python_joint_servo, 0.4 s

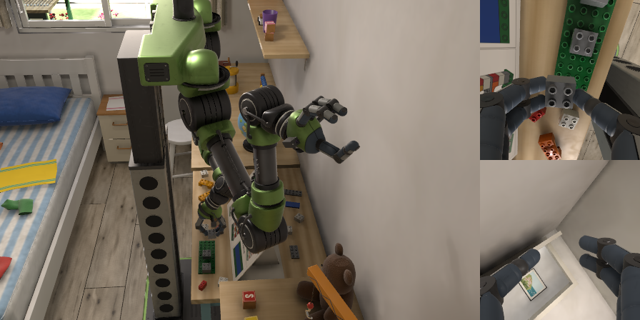R joints 66 55 138 11 -109 18, 308 -686 915, 33 -78 53, -49 34 80, 44, tips 0 -31 146, 12 29 146, -12 29 146. L joints -77 -6 100 38 -99 85, 93 -121 84, 3 0 -100, -100 -6 -3, 26, tips 0 21 144, 12 -21 146, -12 -21 146. Torso joints 696. Base. Camera 73 -1266 1305, 9 79 -61, 100 -9 2
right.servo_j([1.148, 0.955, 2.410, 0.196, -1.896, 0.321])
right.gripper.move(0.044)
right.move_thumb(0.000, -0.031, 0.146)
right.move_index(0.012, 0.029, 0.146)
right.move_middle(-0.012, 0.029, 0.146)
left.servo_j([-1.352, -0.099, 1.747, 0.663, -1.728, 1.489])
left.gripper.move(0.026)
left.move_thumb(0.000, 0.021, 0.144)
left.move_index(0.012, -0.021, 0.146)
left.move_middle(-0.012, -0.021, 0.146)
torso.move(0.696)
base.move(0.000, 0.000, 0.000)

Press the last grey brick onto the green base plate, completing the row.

right.servo_j([1.148, 0.954, 2.409, 0.196, -1.895, 0.321])
right.move_thumb(0.000, -0.030, 0.145)
right.move_index(0.012, 0.030, 0.147)
right.move_middle(-0.012, 0.030, 0.147)
left.servo_j([-1.402, -0.108, 1.628, 0.658, -1.655, 1.372])
left.gripper.move(0.011)
left.move_thumb(0.000, 0.002, 0.137)
left.move_index(0.012, -0.002, 0.139)
left.move_middle(-0.012, -0.002, 0.139)
